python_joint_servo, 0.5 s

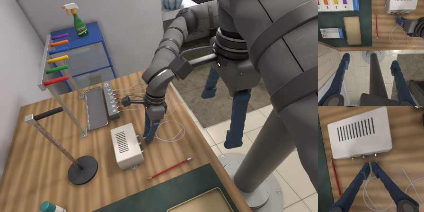R joints 78 14 -90 89 -137 84 -146, 569 73 25, 25 23 -94, 35 -93 -14, 5. L joints 101 49 -70 126 -119 137 -141, 369 192 279, 0 0 -100, 17 -99 0, 124. Camera 469 434 586, 8 -67 -74, -100 -1 -10
right.servo_j([1.363, 0.240, -1.563, 1.554, -2.388, 1.469, -2.551])
right.gripper.move(0.005)
left.servo_j([1.763, 0.855, -1.230, 2.197, -2.074, 2.395, -2.453])
left.gripper.move(0.124)

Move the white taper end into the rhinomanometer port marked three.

right.servo_j([1.367, 0.263, -1.561, 1.526, -2.359, 1.452, -2.596])
right.gripper.move(0.000)
left.servo_j([1.763, 0.855, -1.231, 2.197, -2.075, 2.396, -2.453])
